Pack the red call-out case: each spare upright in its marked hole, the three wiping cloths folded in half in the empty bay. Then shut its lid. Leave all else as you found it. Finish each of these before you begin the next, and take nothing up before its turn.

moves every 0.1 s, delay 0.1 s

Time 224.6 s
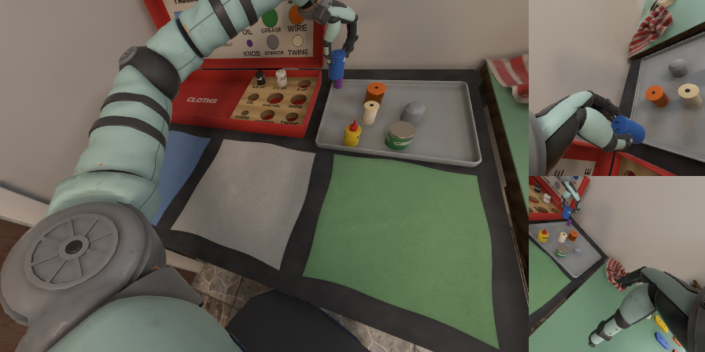C555 R584530259500600500534500594081t513490603i518589604m503590605e603507170 L524568367500600500411500454028t513482604i518442605m503441605e436541330 E538542

L472498519
L472504519
L476509516
L484516510
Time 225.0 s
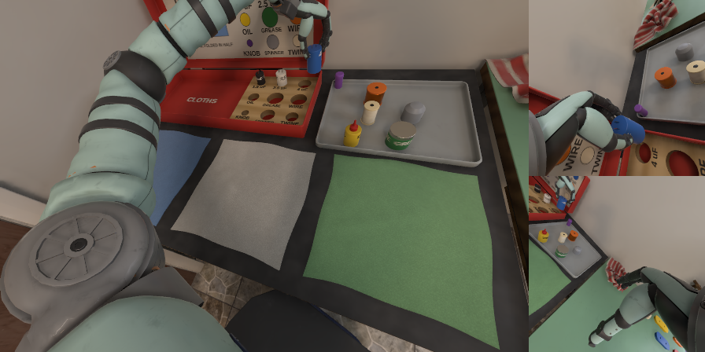C555 R584530259500600500534500594081t513490603i518589604m503590605e603507170 L512569376500600500411500454028t513482604i518442605m503442605e430541329 E538542

L492520504
L497517501
L499511499
hold
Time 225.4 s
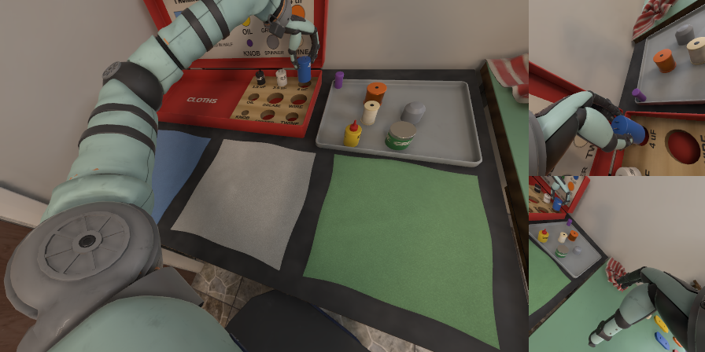C555 R584530259500600500534500594081t513490603i518589604m503590605e603507170 L507577379500600500411500454028t513482604i518442605m503442605e427545328 E538542

L500499499
L500498499
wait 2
L500499499
L500500499
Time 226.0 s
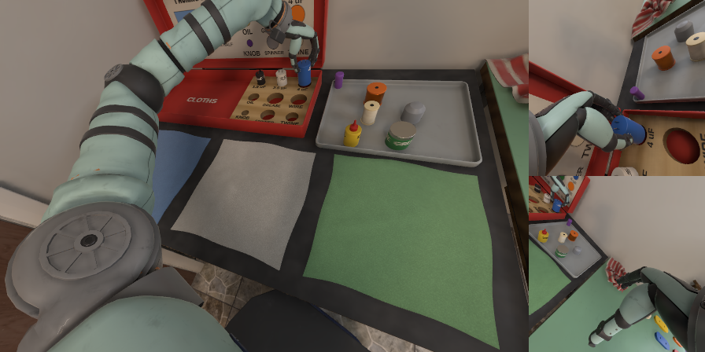C555 R584530259500600500534500594081t513490603i518589604m503590605e603507170 L507578379500600500411500454028t513482604i518442605m503442605e426546328 E538542

L500502499
L500503499
L500503499
L499504499
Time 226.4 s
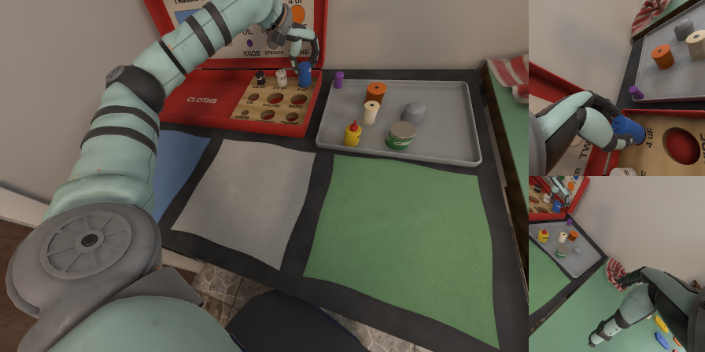C555 R584530259500600500534500594081t513490603i518589604m503590605e603507170 L508580379500600500411500454028t513482604i518442605m503442605e427546328 E538542

L499504499
L500503499
L500503499
L500503499
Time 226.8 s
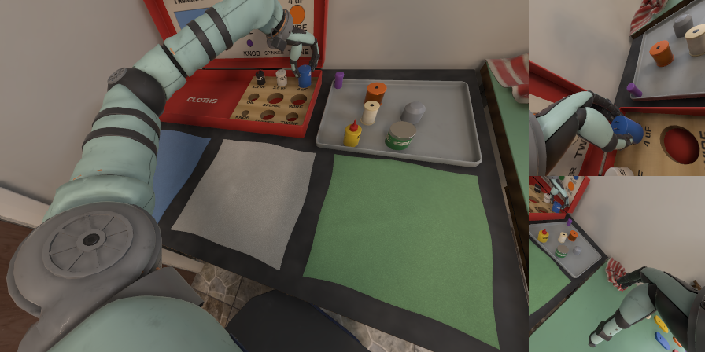C555 R584530259500600500534500594081t513490603i518589604m503590605e603507170 L508582379500600500411500454028t513482604i518442605m503442605e426547328 E538542

L500502498
L499501498
hold
hold
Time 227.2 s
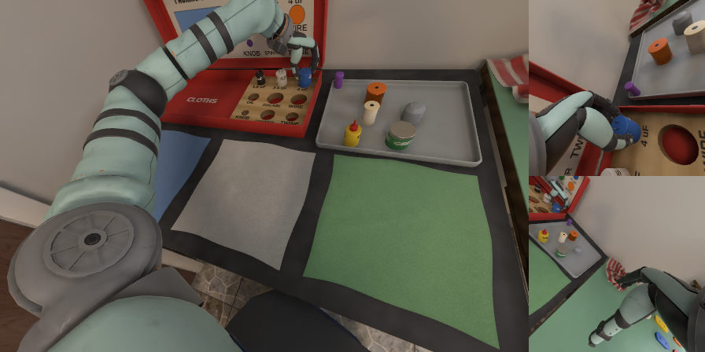C555 R584530259500600500534500594081t513490603i518589604m503590605e603507170 L508584379500600500411500454028t513482604i518442605m503442605e426548328 E538542

Lt501487497i499509498m501504499
Lt500496500i500503500m500502500
Lt500501500i500499500m500499500
Lt500501500i500499500
Lt500501500i500498500m500498500
Lt500502500i500498500m500497500
Lt500505500i500494500m500494500
hold
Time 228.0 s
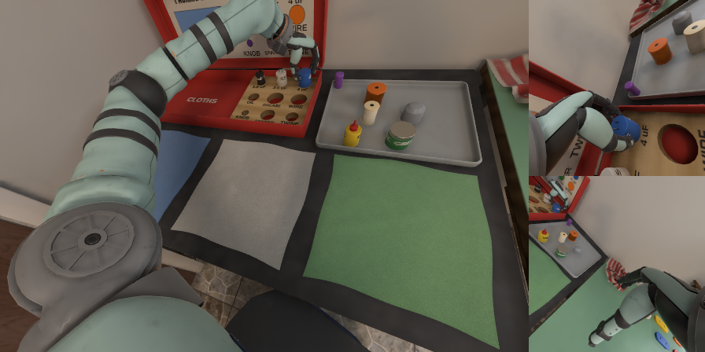C555 R584530259500600500534500594081t513490603i518589604m503590605e603507170 L508584379500600500411500454035t512486605i518439606m503438605e426548328 E538542

Lt500502500
hold
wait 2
L500495499t500501500i499498500m500498500
L500491499t500502500i499497500m500497500
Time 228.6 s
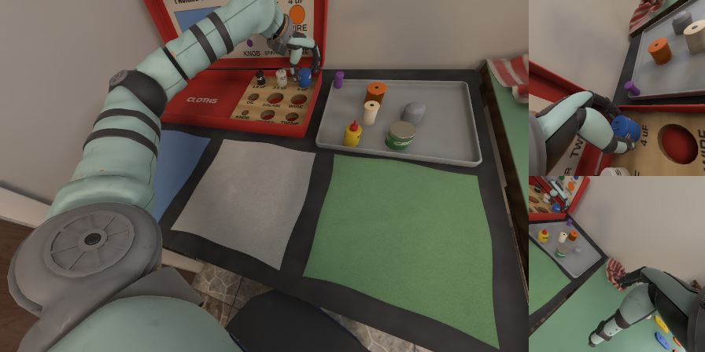C555 R584530259500600500534500594081t513490603i518589604m503590605e603507170 L508584379500600500411500454042t512488605i518434606m503434605e426548328 E538542

L499487499
L500482499
L500477498
L501475494
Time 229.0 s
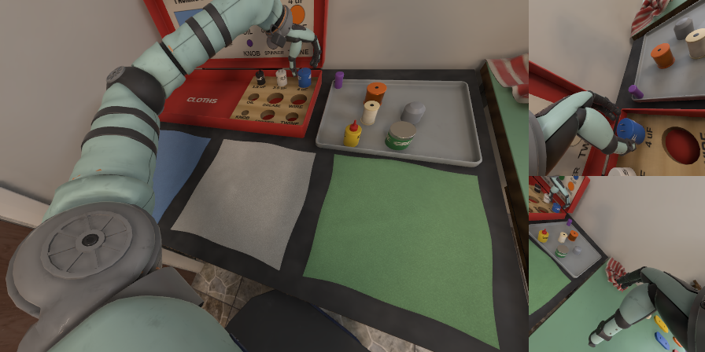C555 R584530259500600500534500594081t513490603i518589604m503590605e603507170 L508579379500600500411500454047t512490605i517431606m503431605e427546328 E538542

L504477486
L507483477
L510490471
L511495467
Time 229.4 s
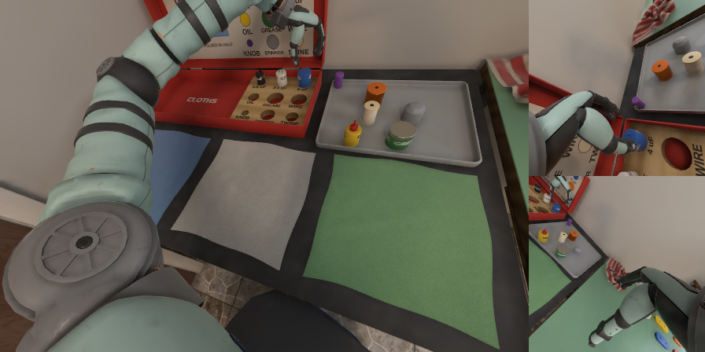C555 R584530259500600500534500594081t513490603i518589604m503590605e603507170 L510570374500600500411500454047t512490605i517431606m503431605e426542328 E538542

L511498466e498494499
L511499466
L512498465
L512498465
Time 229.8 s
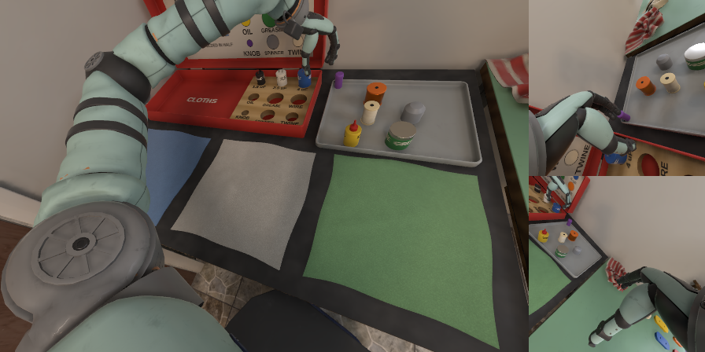C555 R584530259500600500534500594081t513490603i518589604m503590605e603507170 L515570359500600500412500453047t512490605i517431606m503431605e424539328 E538542

L512498466
L511499466
L511498466
L511498465
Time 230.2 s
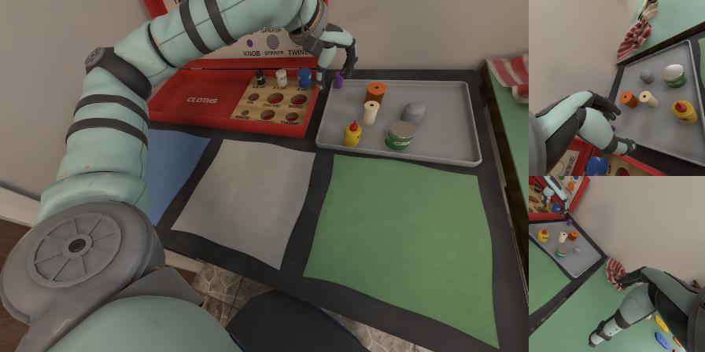C555 R584530259500600500534500594081t513490603i518589604m503590605e603507170 L520570344500600500412500453047t512490605i517431606m503431605e426538328 E538542

L511500466
L511503468
L509511474
L506520482
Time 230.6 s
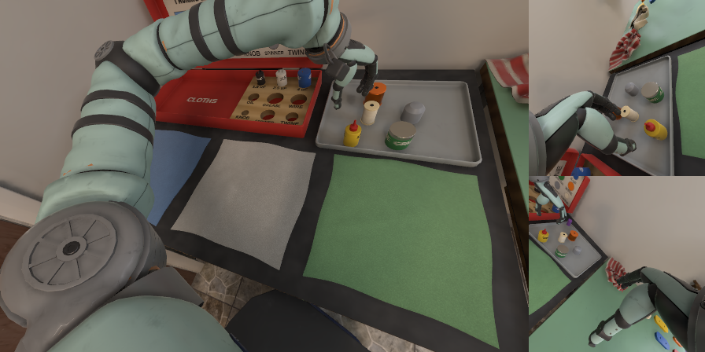C555 R584530259500600500534500594081t513490603i518589604m503590605e603507170 L525570329500600500412500453047t512490605i517431606m503431605e431537329 E538542

L502524490
L500523496
L499521499
L499517500
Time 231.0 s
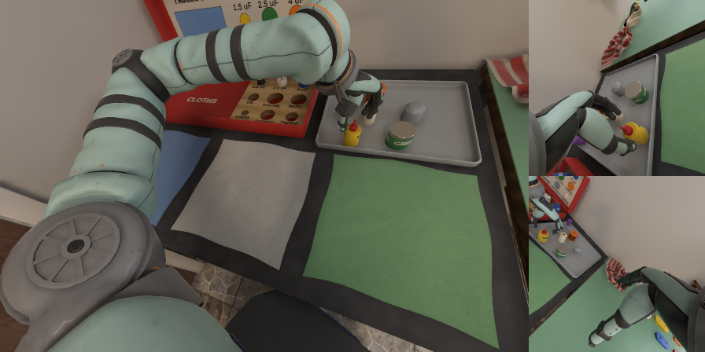C555 R584530259500600500534500594081t513490603i518589604m503590605e603507170 L527581324500600500411500454047t512490605i517431606m503431605e433542330 E538542

L499511499
L499507499
hold
hold
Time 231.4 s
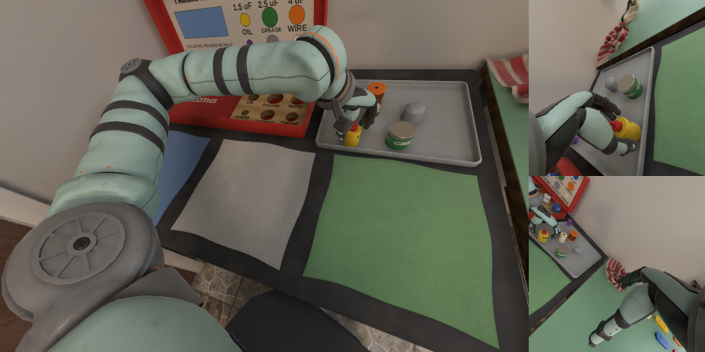C555 R584530259500600500534500594081t513490603i518589604m503590605e603507170 L527587324500600500411500454047t512490605i517431606m503431605e433546330 E538542

hold
hold
hold
L499499500
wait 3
Lt500495500i500505500m500505500
hold
Lt500495500i500505500m500505500
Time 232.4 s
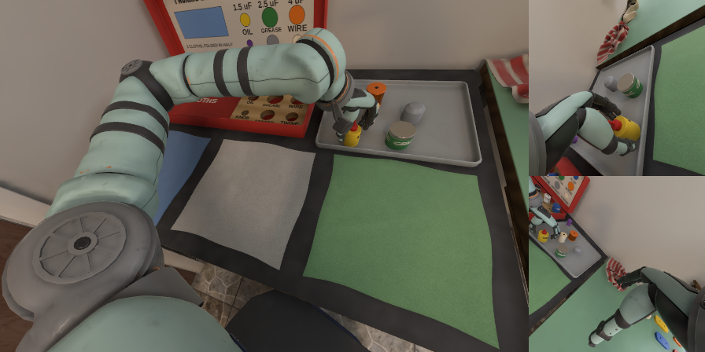C555 R584530259500600500534500594081t513490603i518589604m503590605e603507170 L527587324500600500411500454045t512489605i517432606m503432605e433546330 E538542

Lt500495500i500506500m500505500
Lt500495500i500506500m500505500
Lt500496500i500506500m500505500
Lt500495500i500506500m500505500
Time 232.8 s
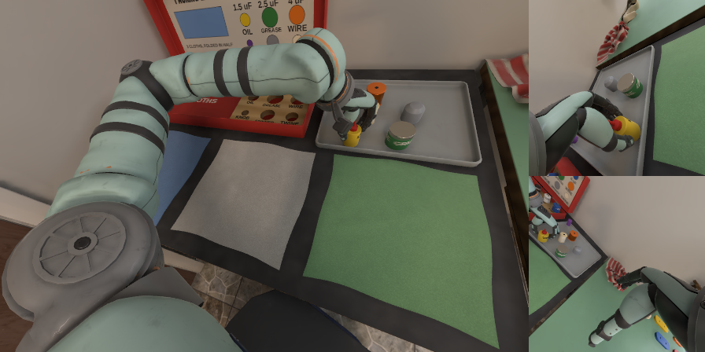C555 R584530259500600500534500594081t513490603i518589604m503590605e603507170 L527587324500600500411500454031t512483605i517440606m503439605e433546330 E538542

Lt500500499i500501500m500505500
Lt500498499i500503499m500501499
Lt501491498i500506498m500501499
Lt501484497i500510498m500503499
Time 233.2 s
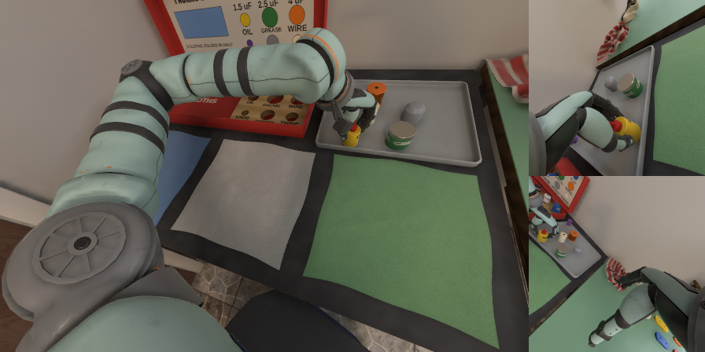C555 R584530259500600500534500594081t513490603i518589604m503590605e603507170 L527587324500600500411500454028t512483604i517443606m503443605e433546330 E538542

Lt501483497i500510498m500504499
Li500510497
Li499511497m501505499
Lm501505498
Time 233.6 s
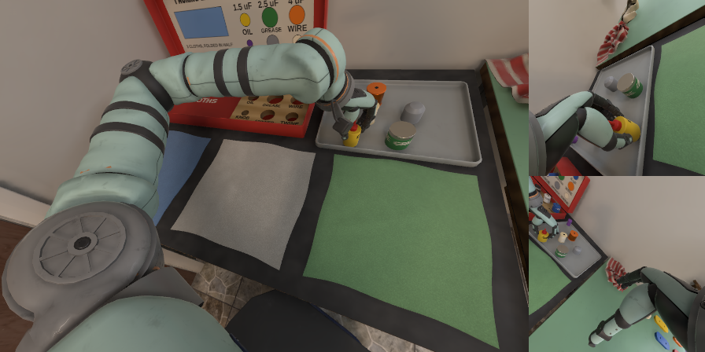C555 R584530259500600500534500594081t513490603i518589604m503590605e603507170 L527587324500600500411500454026t512481605i518443606m503442605e433546330 E538542

Lt502485496
hold
L499497499
L499494499
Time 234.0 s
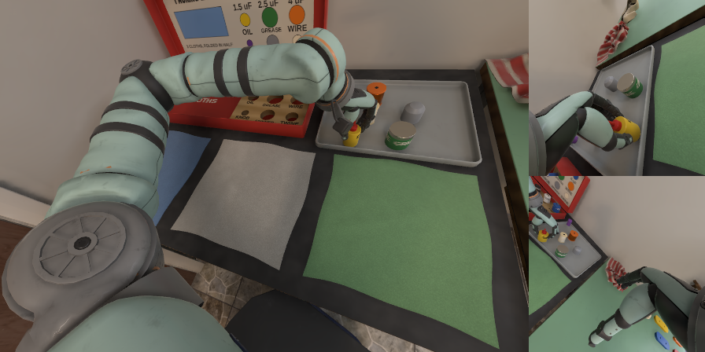C555 R584530259500600500534500594081t513490603i518589604m503590605e603507170 L527587324500600500411500454026t512481605i518443606m503443605e433546330 E538542

L500490499
L500486500
L499481500
L499477499
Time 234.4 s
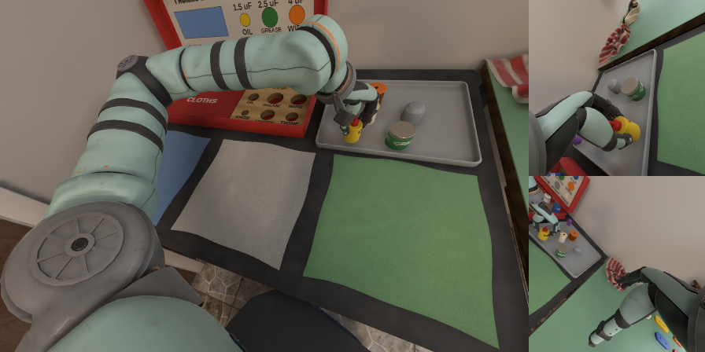C555 R584530259500600500534500594081t513490603i518589604m503590605e603507170 L527583324500600500411500454026t512481605i518443606m503443605e433544330 E538542

L497475501
L493473505
L486478511
L479487517
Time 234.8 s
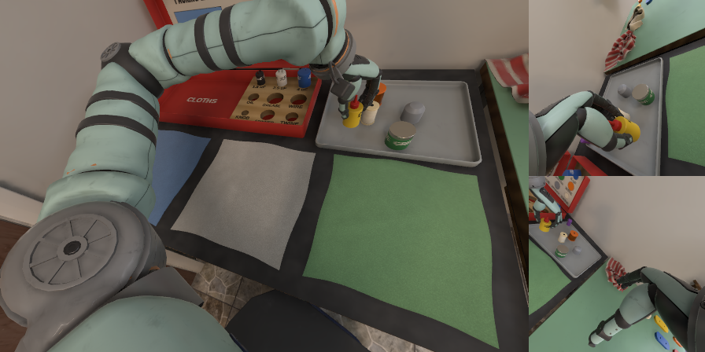C555 R584530259500600500534500594081t513490603i518589604m503590605e603507170 L525572326500600500411500454026t512481605i518443606m503443605e432539329 E538542

L474494521
L472497523
L472498523t502483496i500511497
L473498523i500512496m500505498
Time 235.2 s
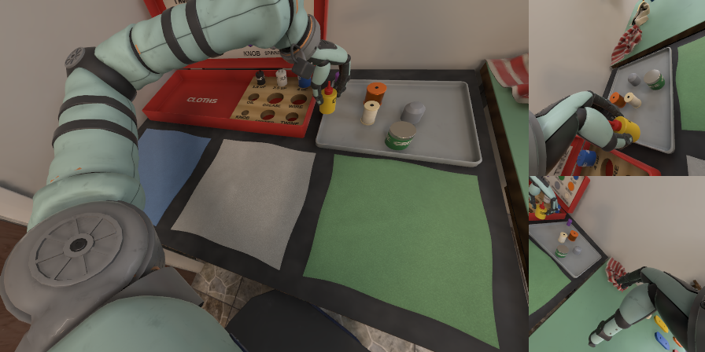C555 R584530259500600500534500594081t513490603i518589604m503590605e603507170 L513570336500600500411500454026t512481605i518443606m503443605e420536326 E538542

L473498523
L473499523
L472499523
L472498523
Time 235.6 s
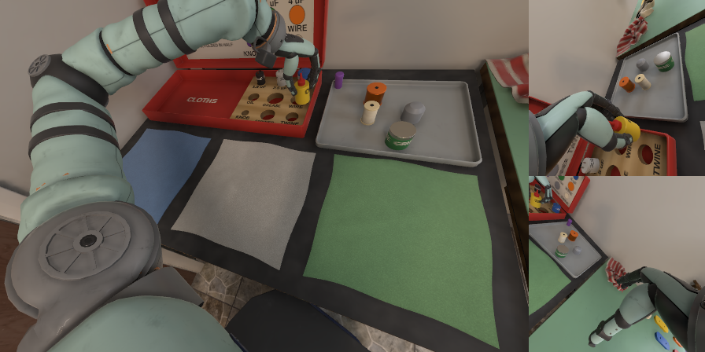C555 R584530259500600500534500594081t513490603i518589604m503590605e603507170 L502570347500600500411500454025t512481605i518444605m503443605e410534321 E538542

L473498523
L473499523
L472499522
L473498522
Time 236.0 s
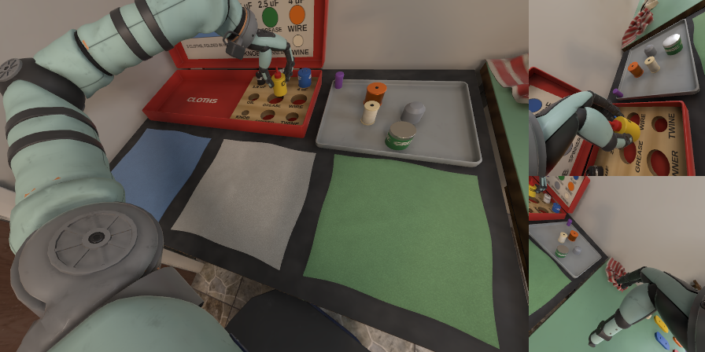C555 R584530259500600500534500594081t513490603i518589604m503590605e603507170 L489570358500600500411500454025t512481605i518444605m503443605e403532316 E538542

L473498522
L473498522
L475500521
L477503519t503483495i499511497
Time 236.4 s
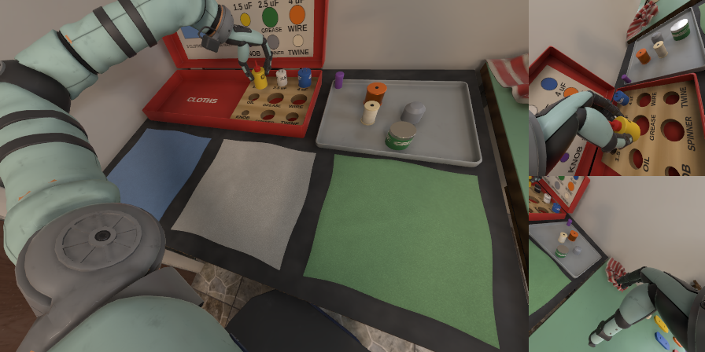C555 R584530259500600500534500594081t513490603i518589604m503590605e603507170 L478571368500600500411500454025t512481605i518444605m503443605e399530313 E538542

L481508515
L487514510
L493517504
L498516501
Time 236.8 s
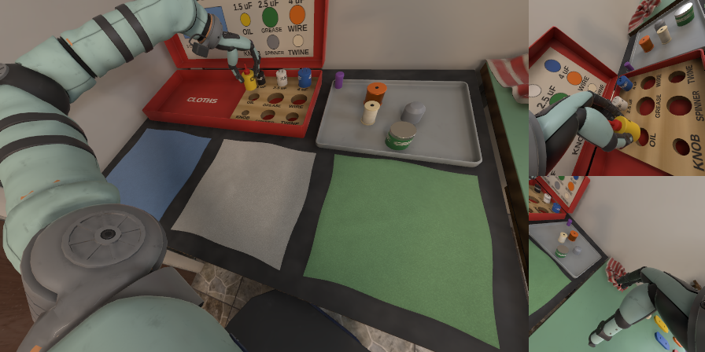C555 R584530259500600500534500594081t513490603i518589604m503590605e603507170 L471576375500600500411500454025t513481604i518443605m503443605e398531313 E538542

L500512499
L500508498
L500504498
hold
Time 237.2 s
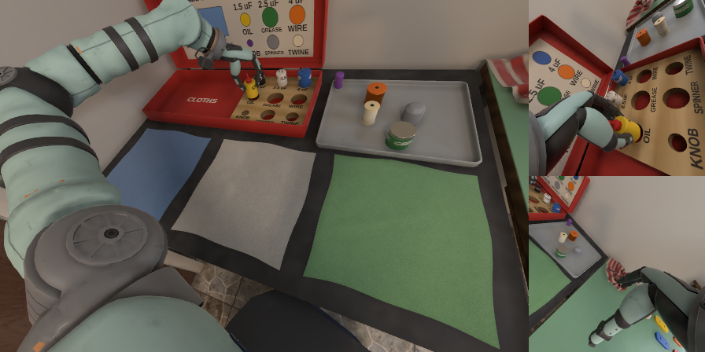C555 R584530259500600500534500594081t513490603i518589604m503590605e603507170 L470582375500600500411500454025t513481604i518443605m503443605e398532313 E538542

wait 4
L500499499
L500500500
L500501500
L500503499
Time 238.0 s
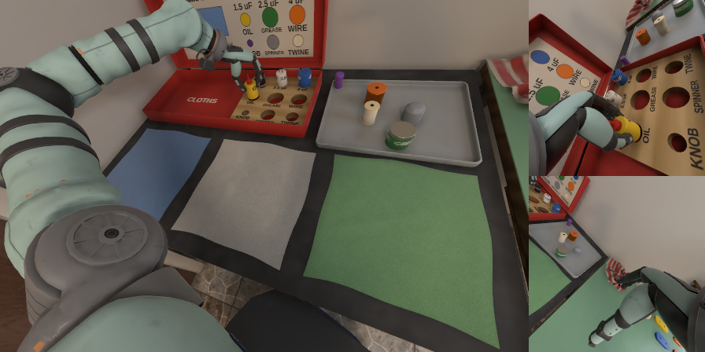C555 R584530259500600500534500594081t513490603i518589604m503590605e603507170 L470582375500600500411500454025t513481604i518443605m503443605e398533313 E538542

L500504498
L500504498
L500503499
L500503499
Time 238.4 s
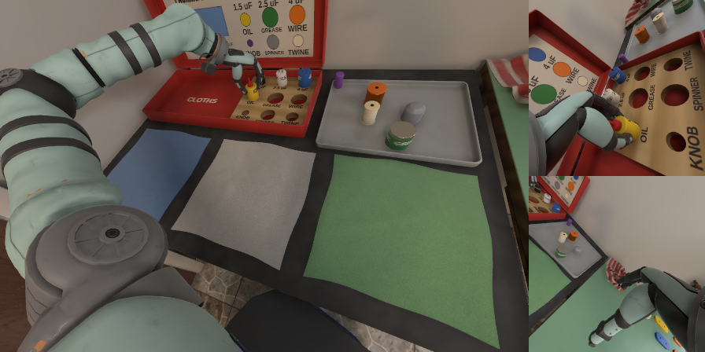C555 R584530259500600500534500594081t513490603i518589604m503590605e603507170 L470585375500600500411500454025t513481604i518443605m503443605e399533313 E538542

L500504499
L499503498
L499502498
L500501499
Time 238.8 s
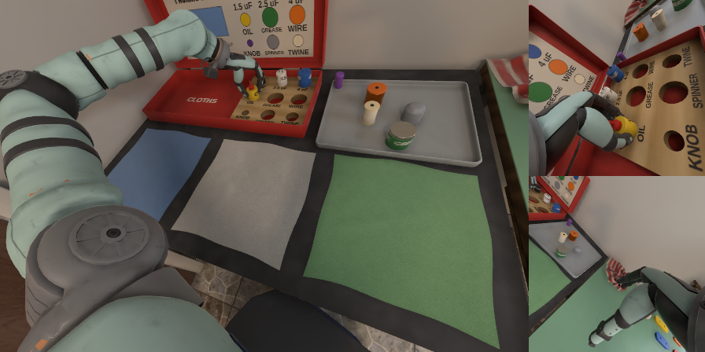C555 R584530259500600500534500594081t513490603i518589604m503590605e603507170 L470587375500600500411500454025t513481604i518443605m503443605e398534313 E538542

hold
Lt501483496m501505499
hold
hold
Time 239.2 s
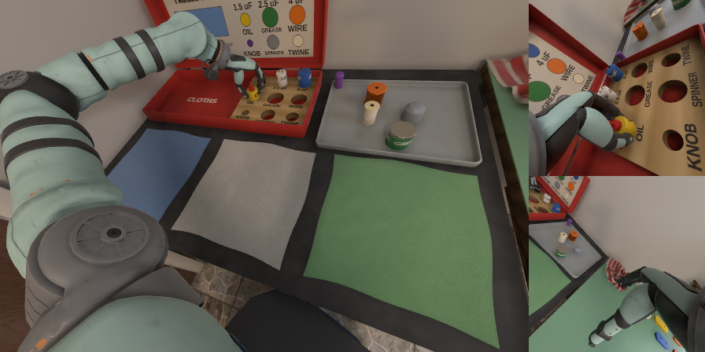C555 R584530259500600500534500594081t513490603i518589604m503590605e603507170 L470588375500600500411500454025t513481604i518443605m503443605e399534314 E538542

Lt500491498i499506498m500503499
Lt501500500i500500501m499500500
Lt500501500i500499500m500499500
Lt500501500i500499500m500498500
Lt500501500i500498500m500498500
Lt500502500i500497500m500497500
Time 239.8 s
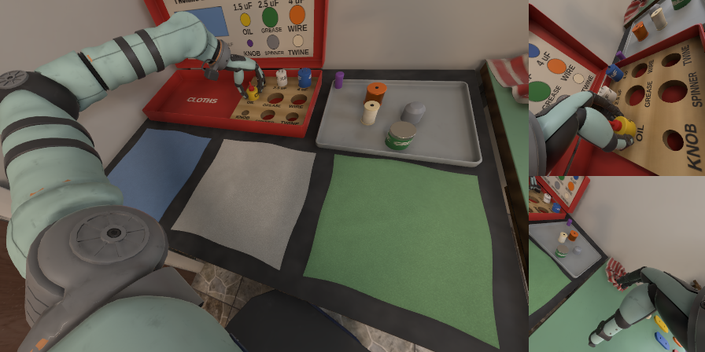C555 R584530259500600500534500594081t513490603i518589604m503590605e603507170 L470588375500600500411500454030t513483605i518441606m503441605e399534314 E538542

Lt500505500i500493500m500495500
Lt500504500
Lt500502500i500497500m500497500
hold
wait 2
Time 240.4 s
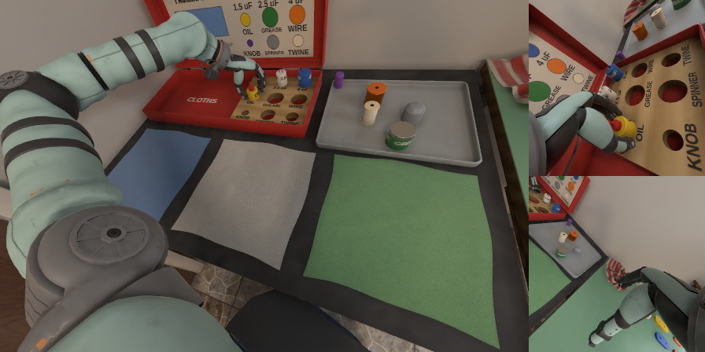C555 R584530259500600500534500594081t513490603i518589604m503590605e603507170 L470588375500600500411500454040t513487605i518435606m503435605e399534314 E538542

L499496499t500504500i499495500m500495500
L499492499t500510500i499490500m500489500
L500488499t500510500i500490500m500490500
L500486498
L500482498
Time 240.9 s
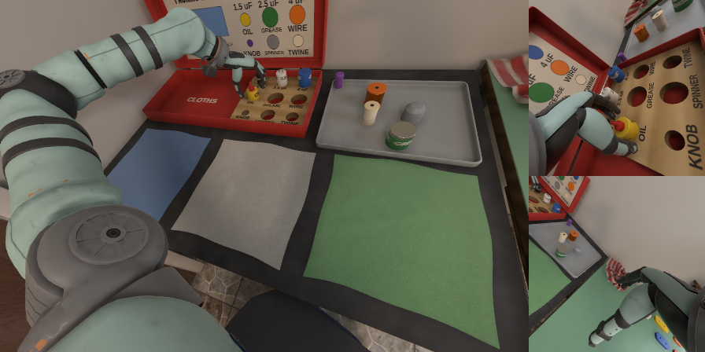C555 R584530259500600500534500594081t513490603i518589604m503590605e603507170 L470585375500600500411500454056t513495605i518426606m503426605e399534313 E538542

L500478499
L501475498
L504474496
L511477491
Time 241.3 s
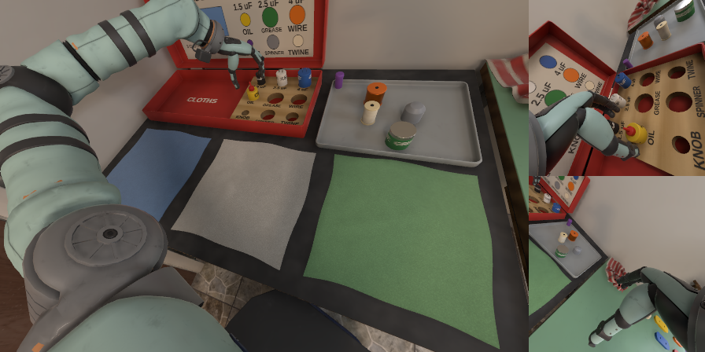C555 R584530259500600500534500594081t513490603i518589604m503590605e603507170 L471576375500600500411500454061t513498605i518424606m503424605e399532313 E538542

L519482486e506497504
L525489482
L528495479
L529499478
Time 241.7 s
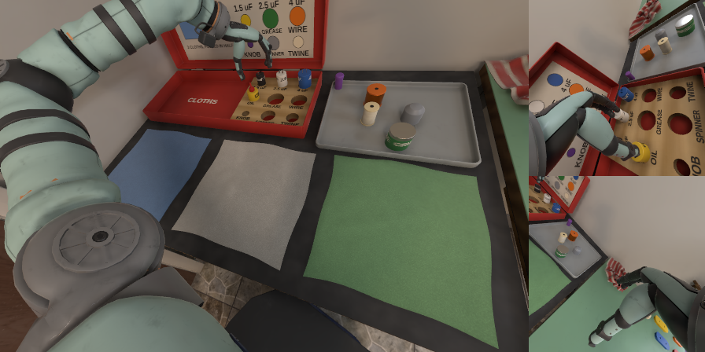C555 R585530259500600500534500594081t513490603i518589604m503590605e603507170 L479570370500600500411500454061t513498605i518424606m503424605e401530314 E538542

L530498478
L531499478
L531498478
L530498478
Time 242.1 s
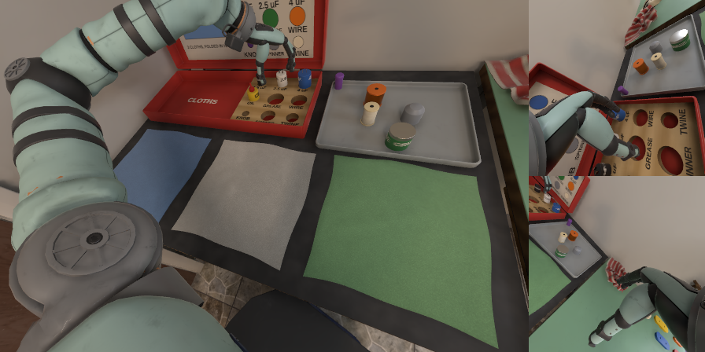C555 R585530259500600500534500594081t513490603i518589604m503590605e603507170 L492570361499600500411499454061t513498605i518424606m503424605e405533318 E538542

L530499477
L530499477
L531498478
L531498478
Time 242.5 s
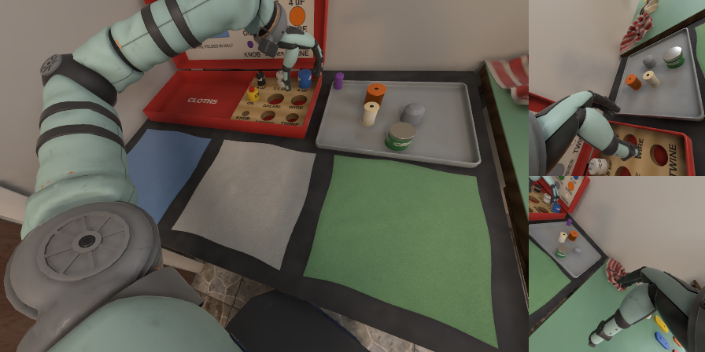C555 R585530259500600500534500594081t513490603i518589604m503590605e603507170 L506570351499600500411499454061t513498605i518424606m503424605e414536323 E538542

L530498478
L530498478
L530499478
L530499478
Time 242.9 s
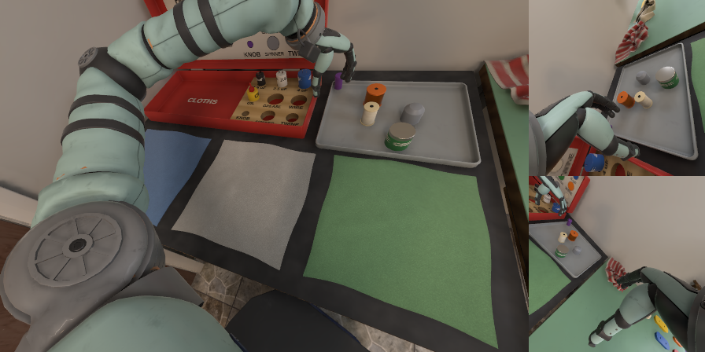C555 R584530259500600500534500594081t513490603i518589604m503590605e603507170 L519570341499600500411499453061t513498605i518424606m503424605e426538328 E538542

L530498478
L530498477
L530498478
L529498478
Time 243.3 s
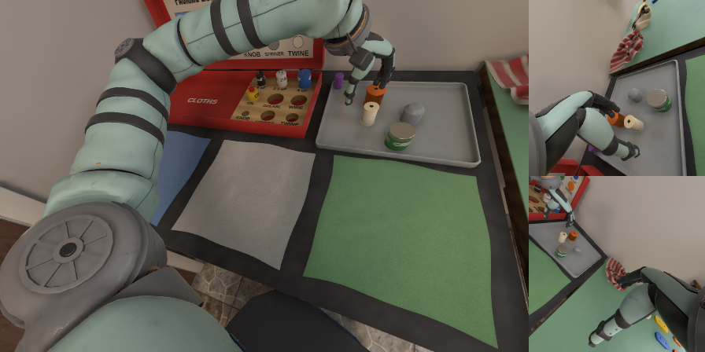C555 R584530259500600500534500594081t513490603i518589604m503590605e603507170 L533570332499600500411499454061t513498605i518424606m503424605e440538330 E538542

L527500479
L524506482
L520513485
L512518491
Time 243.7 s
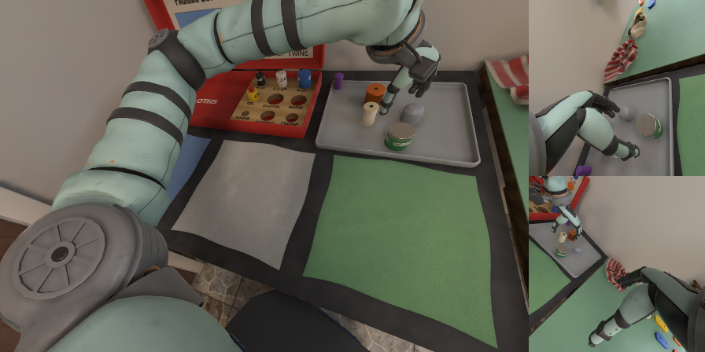C555 R584530259500600500535500594081t513490603i518589604m503590605e603507170 L546571323499600500411499454061t513498605i518424606m503424605e453539330 E538542

L504523496
L500523498
L499520499
L499516499
